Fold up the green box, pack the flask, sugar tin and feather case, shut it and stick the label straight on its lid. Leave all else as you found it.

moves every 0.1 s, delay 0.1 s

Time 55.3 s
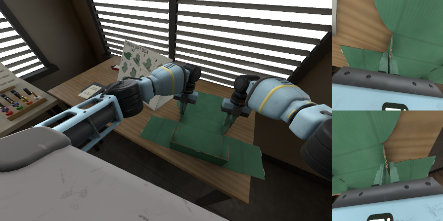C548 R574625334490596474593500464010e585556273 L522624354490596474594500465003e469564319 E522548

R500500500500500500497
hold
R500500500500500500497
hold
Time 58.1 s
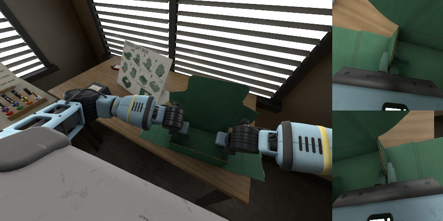C548 R567633313515591538593500463003e615547253 L514633335514592538594500466003e430574322 E522548

R498504501498499501513 L502503499499501500490
hold
hold
hold
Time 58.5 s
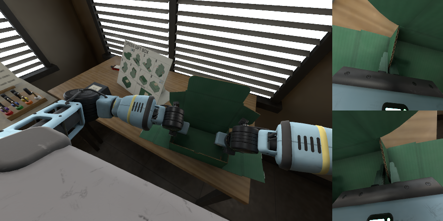C548 R566634313514592537593500464016e615548253 L515633334514592538594500465002e431574322 E522548

R501493500
R501474500
R501459500e506474493
R503456498500500502500e508471489
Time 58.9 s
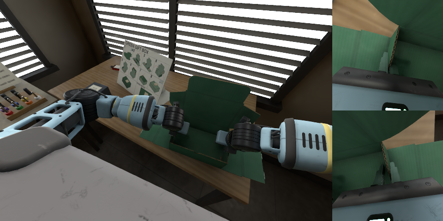C548 R566626313514592537593500464016e616542251 L515633334514592537594500465002e430574322 E522548

R507461494500499505497
R516470488499498508500 L500503500498501500500
R524479481498497513497
R532489474497496518500 L501503500498500499500
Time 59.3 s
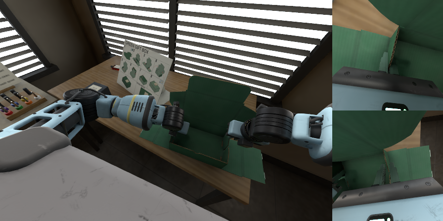C548 R571610309504593536594509466010e626535237 L514633334515592537593499464002e430574322 E522548

R538497469497494521500 L501504500499500498500
R541505468499494522500e524517430 L501503500498500498500
R542512472501495522500e516519436 L500503500498500498500
R541520476503495521500e508523450 L500503500498500497500
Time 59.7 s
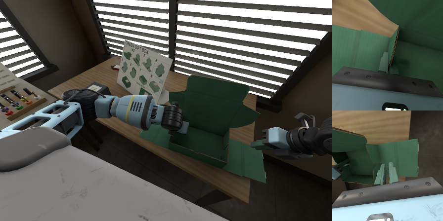C548 R587610296472590533589538473010e636542208 L515633335517592536594497465002e429575322 E522548

R539527479504495520503e504522462 L500503500498500497500
R537529484506496518503 L500503500498500497500
R529533488506496515495 L500503500498500497500
R517533493504497510500 L500503501497500497500
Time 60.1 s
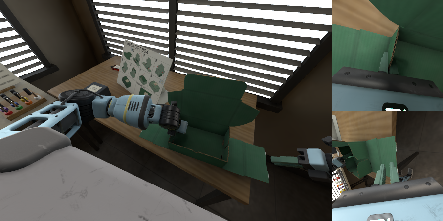C548 R604621287445575536575564482006e637551196 L514632334521591535593492465002e426575321 E522548

R503529499502499505500 L500503500498500497500
R489519505
R481510507501499501510
R477501508501499503500 L500503500499500501500
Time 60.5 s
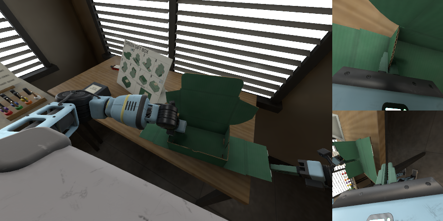C548 R603631288438569537570570486006e636556199 L514632334524591534593489465002e425575321 E522548

R479493509501499506528 L500503500500500504500
R482487508501498510500 L501504500502500507500
R482484507501498511516 L503504499502501507500e515496502
R481483509500499508500 L503504499500502504500
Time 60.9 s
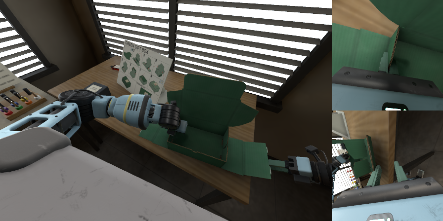C548 R595628291430561537562578488045e636558202 L514632335515592537594498466002e430574322 E522548

R477483512498500505500 L502503499499502501500
R473485514497500503500
R473486514497500502500e499494516
R475487513497500501500e499493517
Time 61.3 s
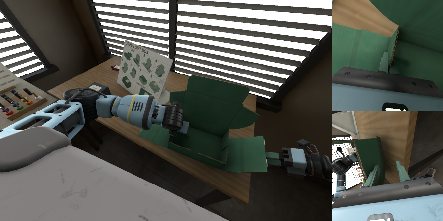C548 R586621296426557535556582486045e636557207 L514633335514592537594500465002e430574322 E522548

R475490513497500501500e498495518
R474492514497500501500
R474494513497500501500
R475496513498500501500
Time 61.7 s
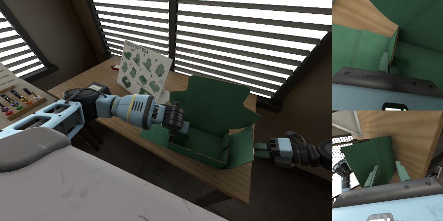C548 R574616301425557532555582482045e634555215 L514633335514592537594500465002e430574322 E522548

R476498512498500501500
R476498511498500501500
R480499509498500501500e494497518
R488499506
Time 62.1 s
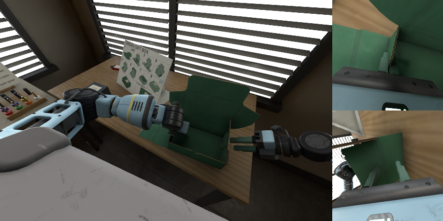C548 R564615306424558530554582480045e632555223 L514633335515592537594499466002e430574322 E522548

hold
hold
hold
R495501500498501491504
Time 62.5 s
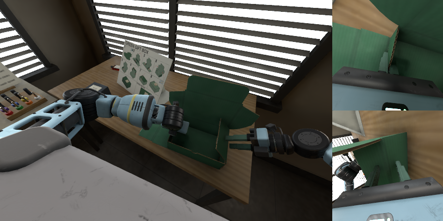C548 R562615307424557530553582479045e632555224 L514633335514592537594500466002e430574322 E522548

R491501499496502483508
R490500499496503480500
R492501499496503479500
R494503499496503478500e479454530
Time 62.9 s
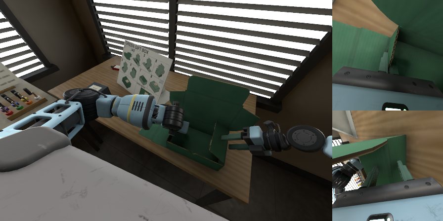C548 R559616306441575529570566473053e628537233 L514633335514592537594500465002e430574322 E522548

R496505499497502478500e478467528
R498507500497502478500e479478526
R499507500497503478495e481488524
R501506501499504479500e483497521 Le500501498
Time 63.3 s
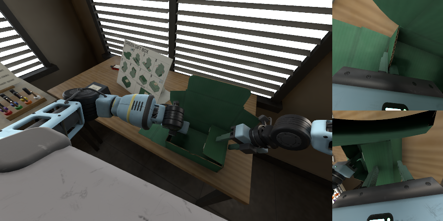C548 R558617305470591527587538468053e619526244 L514632334514592537594500465002e430574322 E522548

R503507502500504480489e486504519
R504507502500504482500e483502520
R504508501500504484488e481499520
R504509502501503486500e486504516
